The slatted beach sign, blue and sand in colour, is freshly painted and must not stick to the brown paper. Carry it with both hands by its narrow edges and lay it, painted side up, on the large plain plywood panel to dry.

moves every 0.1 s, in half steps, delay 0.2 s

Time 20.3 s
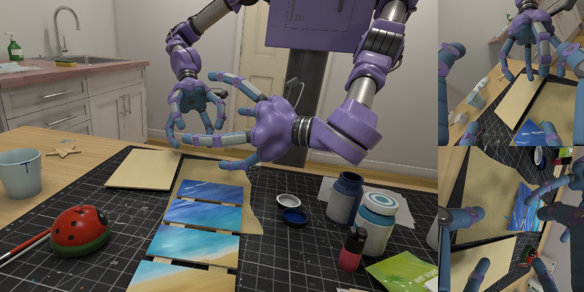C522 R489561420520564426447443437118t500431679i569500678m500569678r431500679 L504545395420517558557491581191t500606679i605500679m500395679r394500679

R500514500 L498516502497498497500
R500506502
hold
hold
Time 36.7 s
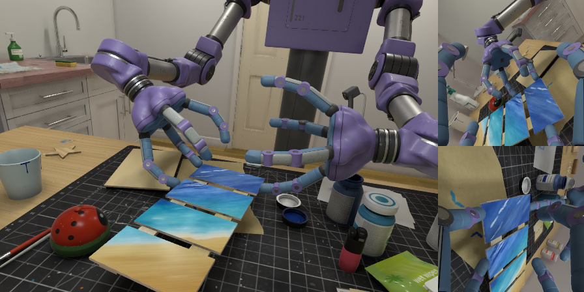C522 R495557377571564471515446417117t500432679i569500678m500569678r428500679 L528540370407511535535500594192t500606679i605500679m500395679r389499677

Rr510504499 Lr519500506
Rt500503500 Lr518500505
hold
Rr510504499
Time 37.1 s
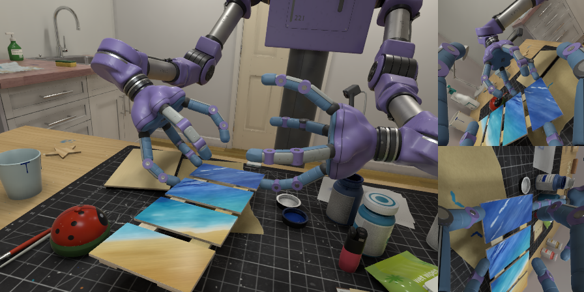C522 R494557377571564470514446417118t500431679i569500678m500569678r429500679 L528540370407511534535499594191t500606679i605500679m500395679r395500679

R513492495 L488490508r514499504
R515482499497504493500r511504500 L488482508505502513500r512498504
R512466511497508495500t500504500 L487466514507502516500
R511444527497514495500 L483444521509502516500r511498504
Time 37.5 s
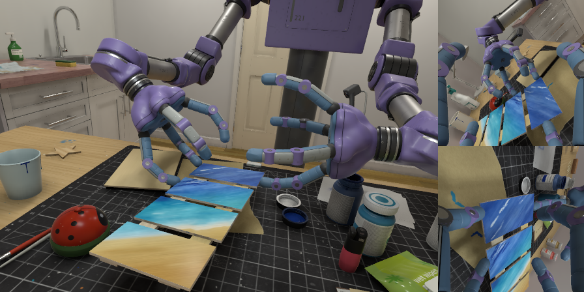C522 R494556377571564470514446417119t500430679i569500678m500569678r430500678 L528539370407511535535499594191t500606679i605500679m500395679r398501679

R508440547495522493500 L477440530509504514500r511498504
R507450561495530493500t500505500r511504499 L470448534512506511500r510499504
R508468569495534493500 L465466540512508509500
R507480571495534493500 L461480541510508508500r510501503
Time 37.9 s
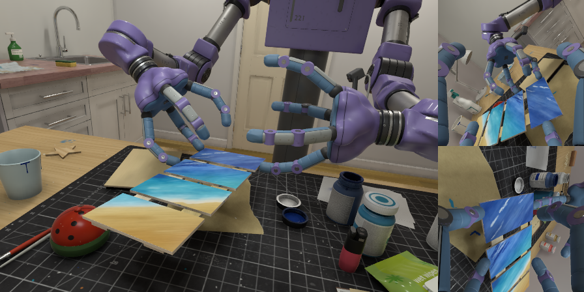C522 R494547383567565463506446416119t500430679i569500678m500569678r430500679 L528531372407508536536497593191t500606679i605500679m500395679r397499680

R506492567495532493500 L457494538510508508500r511503503
R503500560495530493500t500506500 L456500535513508507500r511504503
R505506554495528493500r511503499 L456506534513508507500r511505503
R504510550495528493500 L456510534511508506500r511506503
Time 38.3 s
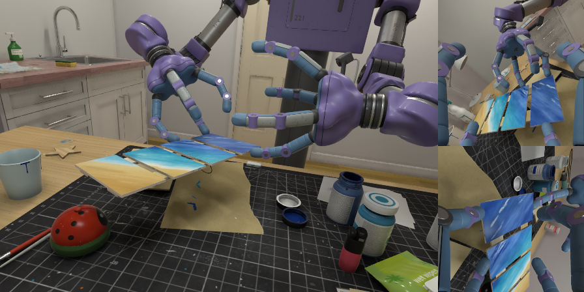C522 R493544400554565446483446418119t500430679i569500678m500569678r431501679 L521527380410509542541491591191t500606679i605500679m500395679r395496679

R502514546495528495500 L454516533511506504500r510507503
R501518541495526495500 L452520531511506504500r510508503
R500524537493526494500 L451528528511508504500
R499532535493528496500 L447536526512508503500r509509503
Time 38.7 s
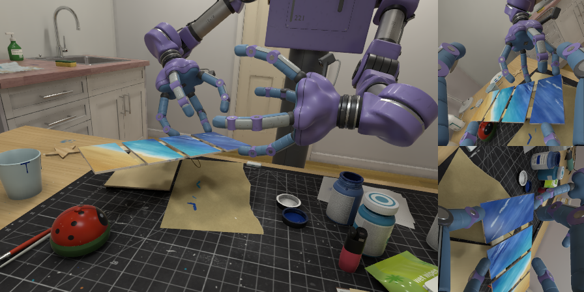C522 R491547412542565436466446423118t500431679i569500678m500569678r431500679 L515530385412511547545487588191t500606679i605500679m500395679r396495679

R500538527497526497500 L451544526510508502500r508510503
R501542513501520496500 L455548527502506500500r508511503
R500544500505514497500r511503499 L464552527497504497500r507512503
R499546494506508499500t500506499 L471554531493502496500r508513503
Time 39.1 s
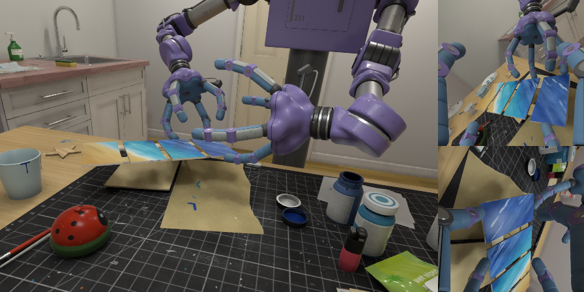C522 R489556419529565430453446431118t500431679i569500678m500569678r431500679 L507539388416513552551486585191t500606679i605500679m500395679r395495679

R503540488506504499500 L480548528492502498500r509513503
R504530489502502498500 L485536523498500500500r510514503
R504520491 L488524518504498501500r511514503
R504510491496502499500r510502500 L490514518r512514503
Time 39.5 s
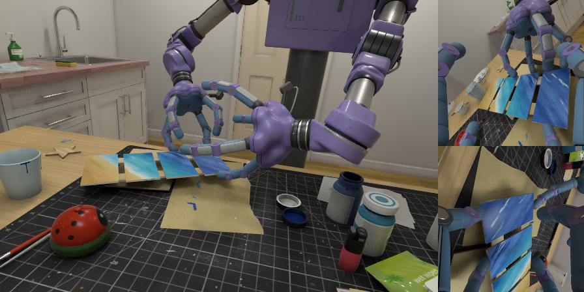C522 R488566420526570434449451429118t500431679i569500678m500569678r432500679 L503549392418523552552493585191t500606679i605500679m500395679r392497679

Lr513513503
R504498491t500506500r508501500 Lr515513503
Rr507501500 Lr516512503
hold
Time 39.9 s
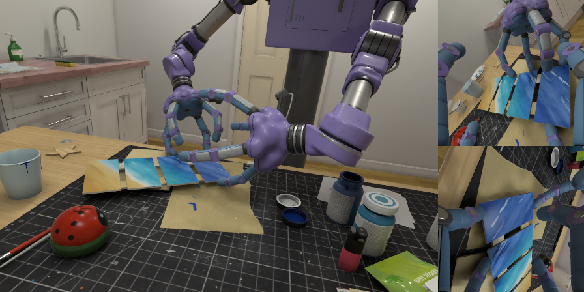C522 R488568420526571434450452428118t500431678i569500678m500569678r434501679 L502552392418525552552494585192t500606679i605500679m500395679r390500678

Rr505500499 Lr516511504
Rr505500499 Lr515510504
Rr504500500 Lr515510504
R503498495t500507500r504500500
R500498502r503500500 L495498515r516510505
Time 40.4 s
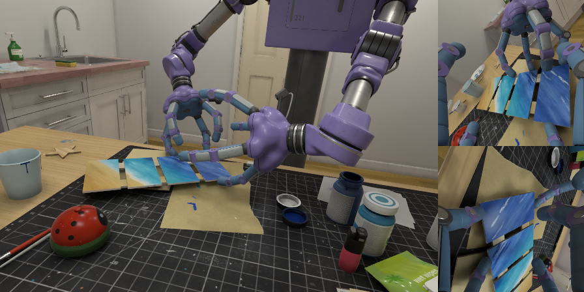C522 R488568420526571434450452428119t500430679i569500678m500569678r434501678 L502552392418525552552494585192t500606679i605500679m500395679r393501678

R496498511 L497498512
R494494517496502499500r503499500 L505500505
R495492515t500506500r502499500 L520498494r509507502
R497476512502502500500 L535484481r504505501
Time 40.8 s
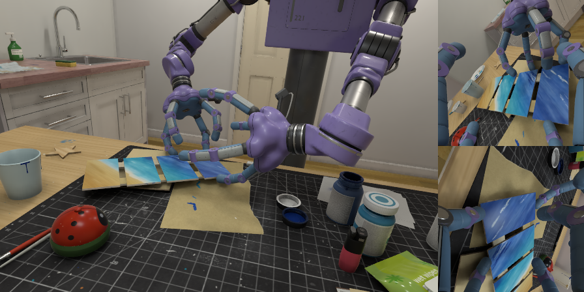C522 R487568422526570434450452428117t500432679i569500678m500569678r433501679 L502552392418524552552494585191t500606679i605500679m500395679r401504681

R502448509511502504500t500501500r499500500 L542454468r499504499
R505428507519500508500t500495500r497500500 L537430461r492493498
R505420505520500510500t500494500r496500500 L527416461r489490497
R503432505519500508500 L517422469r490491498
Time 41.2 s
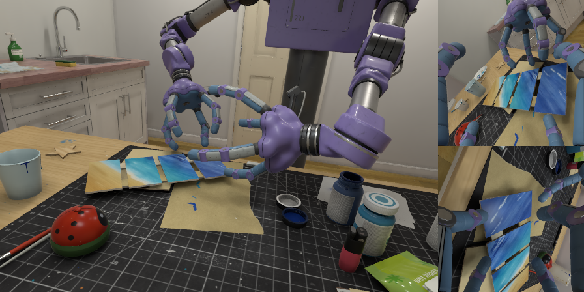C522 R487562425525573436450453427112t500437679i569500678m500569678r435500679 L508548388417522552552492585191t500606679i605500679m500395679r406511682

R501454504513500505500 L510444480r494496498
R500476502507500504500 L504470489
hold
hold
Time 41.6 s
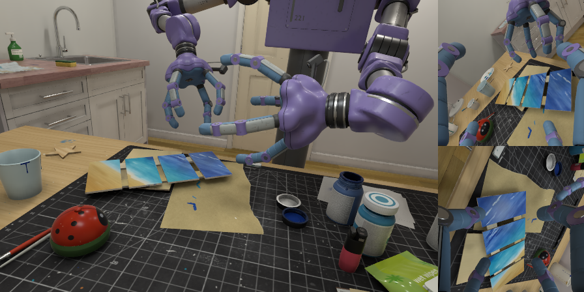C522 R488547426520582447452461421118t500431679i569500678m500569678r431500679 L513531381417521552552491585191t500606679i605500679m500395679r395501679

hold
R500500500
hold
hold
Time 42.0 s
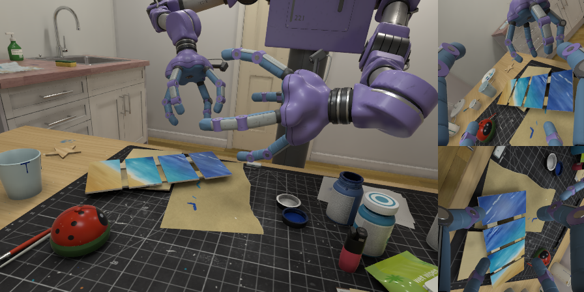C522 R488547426520583447452461421118t500431679i569500678m500569678r431500679 L513531381417521552552491585192t500606679i605500679m500395679r394500679

hold
hold
hold
hold
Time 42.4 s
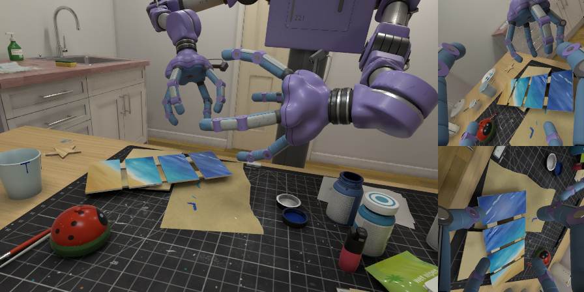C522 R488547426520583447452461421118t500431679i569500678m500569678r431500679 L513531381417521552552491585192t500606679i605500679m500395679r394500679

hold
hold
hold
hold
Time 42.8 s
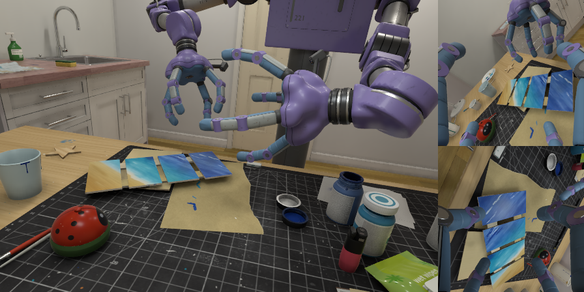C522 R488547426520583447452461421118t500431679i569500678m500569678r431500679 L513531381417521552552491585192t500606679i605500679m500395679r394500679

hold
hold
hold
hold
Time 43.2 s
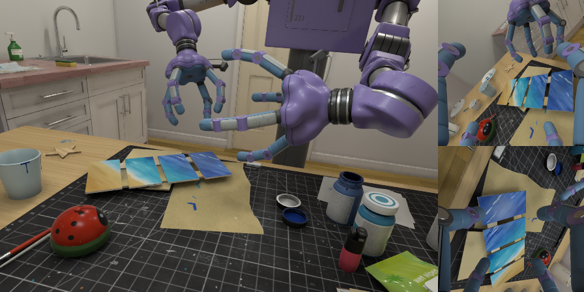C522 R488547426520583447452461421118t500431679i569500678m500569678r431500679 L513531381417521552552491585192t500606679i605500679m500395679r394500679

done
